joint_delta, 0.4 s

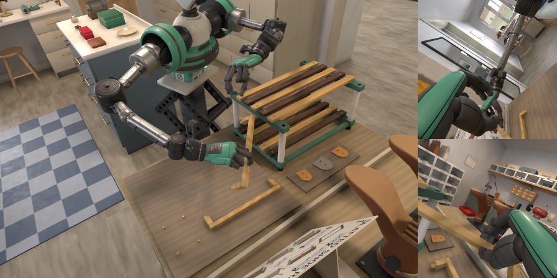R joints -5 83 1 88 163 -30 -74, 552 -432 193, 47 41 -78, 78 23 59, 10, tips 15 35 124, 23 60 125, 7 60 124, -10 42 56, -22 42 51. L joints 87 6 -72 84 110 -40 -52, 428 -267 330, 14 -59 -79, 33 78 -52, 35, tips 15 -22 125, 24 -72 126, 7 -72 125, -10 -40 66, -22 -39 60. Torso joints 246. Base. Camera 879 -975 839, -49 58 -65, 81 57 -11

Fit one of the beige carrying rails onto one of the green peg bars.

R545393561490418353490490t503524491i498488496m499489495r500499501l500500500 L495500499499500502496499t500499500i500500500m500500500l500500500 B500500500
